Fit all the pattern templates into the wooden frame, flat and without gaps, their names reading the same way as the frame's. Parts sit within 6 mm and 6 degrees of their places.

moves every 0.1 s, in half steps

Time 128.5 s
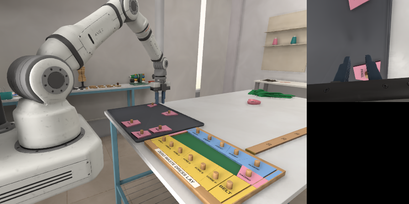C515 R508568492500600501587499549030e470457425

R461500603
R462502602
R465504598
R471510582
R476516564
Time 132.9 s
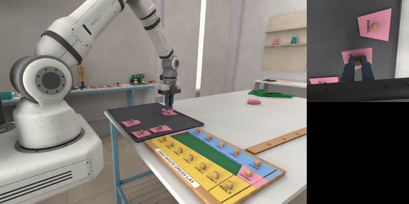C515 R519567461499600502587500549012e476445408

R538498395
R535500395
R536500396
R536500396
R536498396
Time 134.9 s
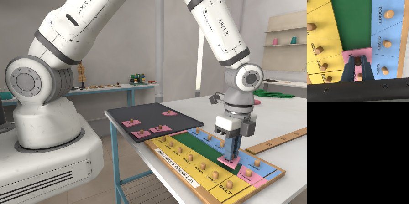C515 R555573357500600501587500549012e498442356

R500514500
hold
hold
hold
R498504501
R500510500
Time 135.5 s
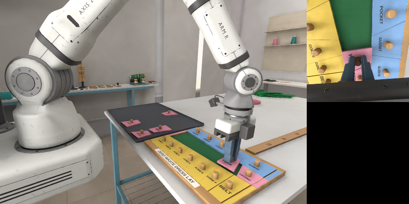C515 R555575357500600501587499549012e499443356

R500512500
R502510499
R503506493
R507504488
R506502491
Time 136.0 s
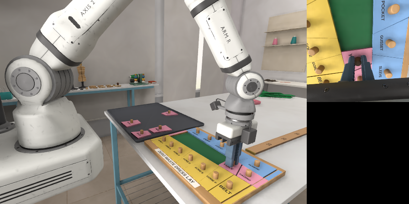C515 R556577356500600501587500549012e501445355

R502504496
R500502500
hold
hold
R500502500500500500518
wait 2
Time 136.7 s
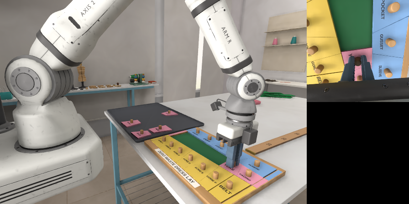C515 R557578356500600501587500549013e501445355

hold
hold
hold
hold
hold
R500490500
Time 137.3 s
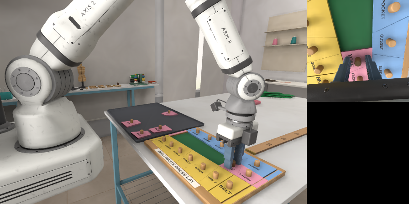C515 R557578356500600501587500549030e501446355

R498480501
R489466509
R475458519
R451464538
R433476554
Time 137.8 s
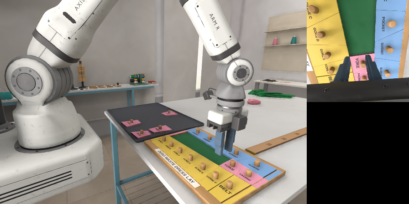C515 R549569362500600501587499549030e494439357

R421488565
R417496567
R416500566
R417500567
R417498567
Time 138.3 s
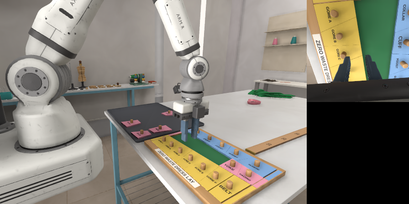C515 R527568380500600501587499549030e482431366

R417498567
R416498566
R417500567
R417500567
R417500567
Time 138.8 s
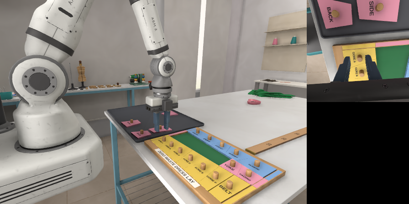C515 R504568398500600501587499549030e470427376

R419502566500500500500
R423504561
R436512552
R452520539
R473524525
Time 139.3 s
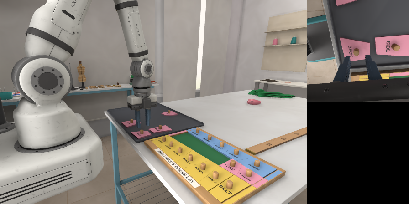C515 R487572411501600501587499549030e463427386

R488520511
R497512502
hold
hold
hold
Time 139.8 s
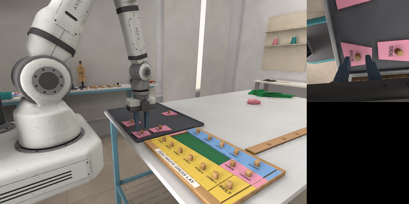C515 R487574412500600501587499549030e464428389

R500510500
R500520500
R500526500
R500522500
R500512500
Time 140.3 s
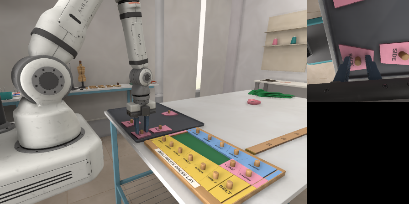C515 R487579412500600501587499549030e468431393

hold
R500500500
R500500500500500500470
hold
hold
hold
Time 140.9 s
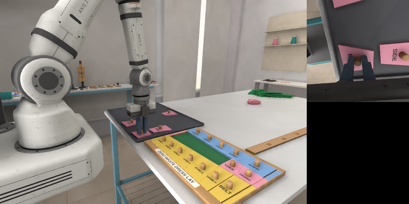C515 R487579412500600501587499549015e468432393

hold
hold
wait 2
R500490500
R502478499
R507462493
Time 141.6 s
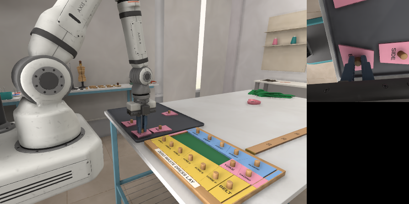C515 R487578412500600501587499549012e467430392

R522452486
R547452469
R569462452
R582480443
R586494438
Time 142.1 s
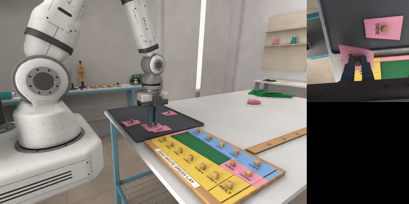C515 R500567403500600502587499549012e466425379

R589500438
R589502436
R589502436
R590502437
R590502437
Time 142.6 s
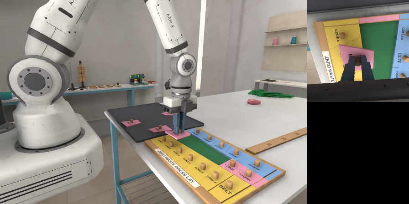C515 R524567386500600501587499549012e478429370

R589502438
R586504438
R582510443
R565524454
R545534467
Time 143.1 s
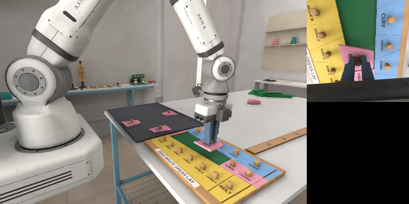C515 R546569370500600501587500548012e491437362

R523532484
R507524496
R500512500
hold
hold
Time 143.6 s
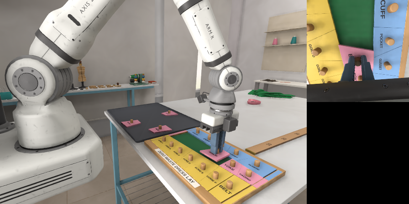C515 R549575368500600501587499549012e496441362

R500504500
R500510500
R500512500
R500510500
R503506493
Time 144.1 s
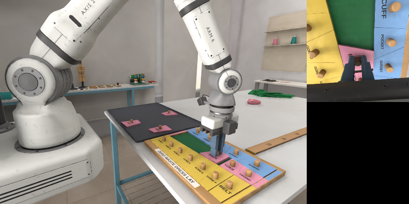C515 R549577368500600501587499549012e497442362

R506504487
R505504489
hold
R500502500
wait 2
R500502500500500500518
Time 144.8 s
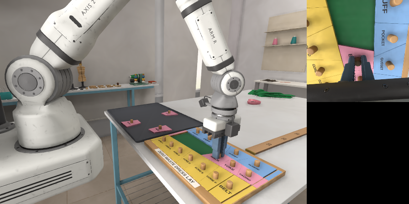C515 R550578366500600501587499549012e498443361

hold
hold
hold
hold
hold
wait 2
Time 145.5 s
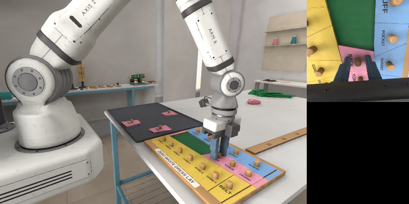C515 R550578366500600501587499548030e498443361

R500490500
R499478503
R496464515
R491458533
R485466563
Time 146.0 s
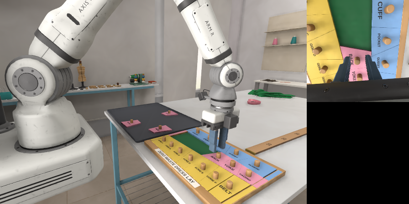C515 R549571370501600501587499548030e493439362

R478478587
R474490602
R472498605
R472500605
R475500606
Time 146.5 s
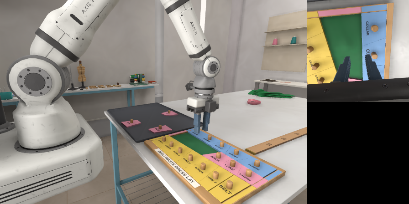C515 R542568396501600500587499549030e488437376

R475500606
R473500604
R473500604
R472500605
R472500605
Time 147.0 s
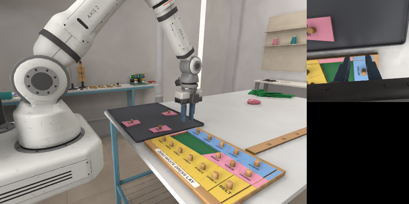C515 R535568425501600501587499548030e484440391

R475500606
R475500606
R472500605
R472500605
R473500604
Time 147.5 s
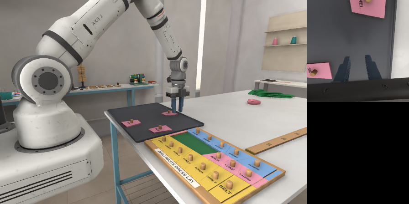C515 R528568450500600501587499548030e480446406

R475502603
R475504599
R479510584
R483518564
R490520538
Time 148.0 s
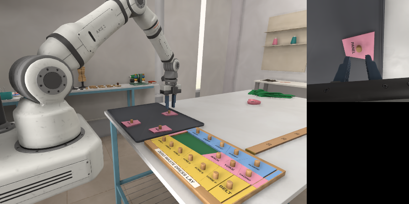C515 R522570476500600501587499548030e478455418

R495518518
R501510504
hold
hold
hold
R500510500
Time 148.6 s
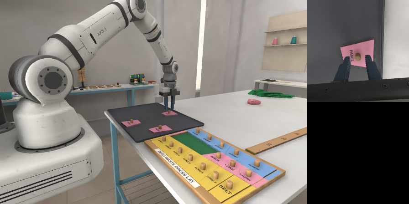C515 R521573480500600501588499548030e478457420

R500522500
R500526500
R500522500
R500512500
hold
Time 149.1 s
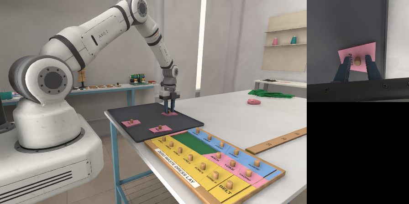C515 R521578480500600501587499548030e479460422

hold
R499500498500500500470
hold
hold
hold
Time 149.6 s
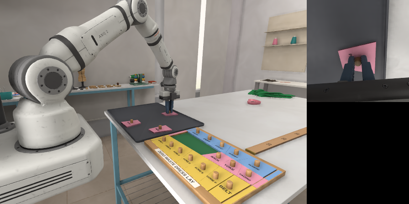C515 R521579480500600501587499548013e479460422

hold
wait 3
R500490500
R501478497
R504460488
R506450472
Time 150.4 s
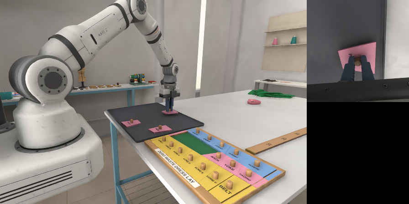C515 R521576479500600501587499548012e478457420

R512454442
R517466414
R522480399
R521492395
R521500395
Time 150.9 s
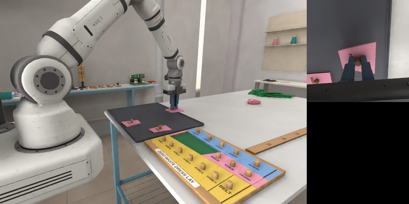C515 R526567457500600502588499548012e479445406

R522500392
R522498392
R523498393
R523500393
R523500393
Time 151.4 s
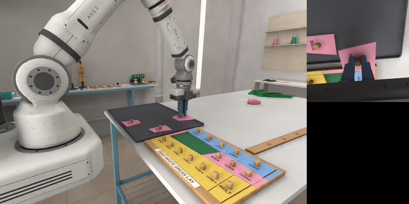C515 R532567428500600502587499549012e482439391

R522498392
R520498393
R521500395
R524500395
R521504395
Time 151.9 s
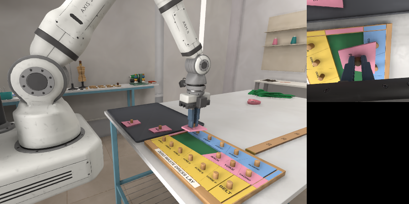C515 R538567399500600501587499549012e485435377

R520508400
R517522421
R512534446
R506534472
R502524492
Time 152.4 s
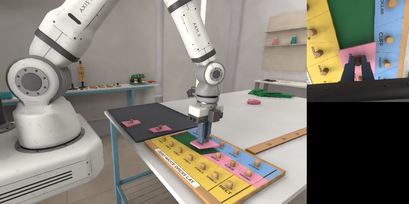C515 R542573380500600501587499548012e491438368

R498512501
hold
hold
hold
R500504500
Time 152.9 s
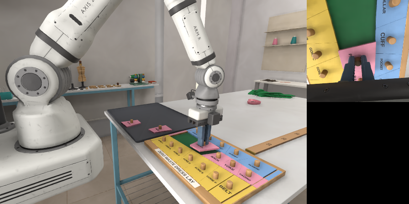C515 R542575380500600501587499548012e492439369

R500508500499500498500
R500510500
R500510500
R504508492
R508504487
